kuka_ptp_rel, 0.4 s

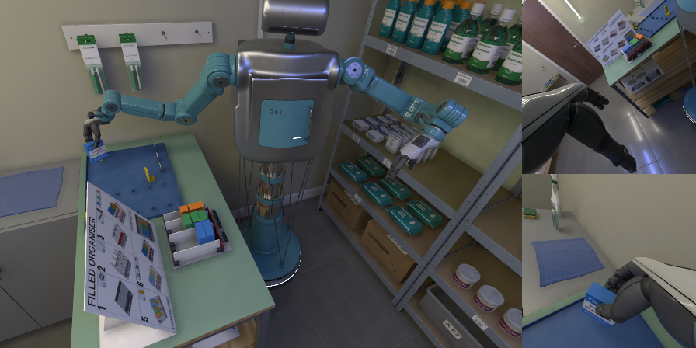R joints -28 24 89 90 18 -77 62, -40 -776 159, 33 -17 -93, -64 -76 -9, 21, tips 15 29 124, 21 65 125, 4 65 125. L joints 29 63 -9 109 95 -86 -37, 400 329 302, 0 0 -100, -42 91 0, 96, tips 15 12 123, 21 -106 124, 4 -106 125. Torso joints 448. Base. Camera 1044 -264 857, -76 15 -63, 14 99 6

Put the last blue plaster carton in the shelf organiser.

R: PTP_REL {A1 0.52, A2 -4.27, A3 -6.65, A4 18.24, A5 5.99, A6 -11.23, A7 -1.33}
R: GRIP(6.4)
L: PTP_REL {A1 -0.15, A2 0.04, A3 0.07, A4 0.06, A5 0.01, A6 0.07, A7 -0.02}
